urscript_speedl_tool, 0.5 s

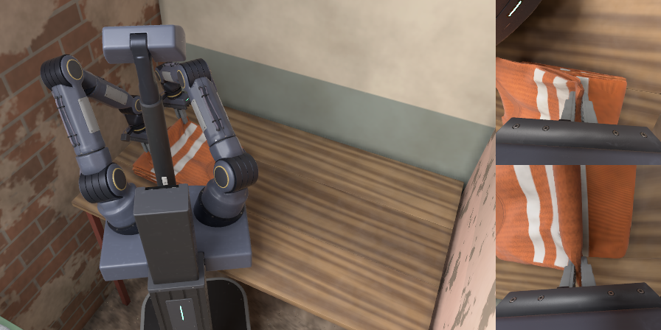R -267 1202 1448, 19 98 -10, -87 21 44, 8. L -367 1202 1249, 19 98 -10, -87 21 44, 9. Base. Camera 1340, 0 71 70, 100 0 0

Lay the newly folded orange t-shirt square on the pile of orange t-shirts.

speedl(in_tool([-0.003, 0.012, 0.010, 0.00, 0.00, 0.00]), a=5) # right
rq_move(241) # right
speedl(in_tool([-0.003, 0.012, 0.011, 0.00, 0.00, 0.00]), a=5) # left
rq_move(243) # left
set_base([0.000, 0.000, 0.000])
